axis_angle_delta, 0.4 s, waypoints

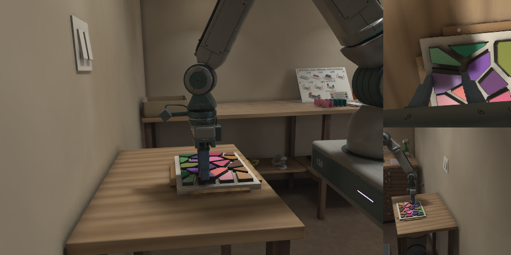R 473 -34 41, 0 0 -100, 8 -100 0, 48. Base. Camera 494 641 288, 1 -98 -20, -100 0 -3

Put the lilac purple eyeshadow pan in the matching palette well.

position: 0.0 0.0 -0.8; gripper: 4.0
base: 0.0 0.0 0.0
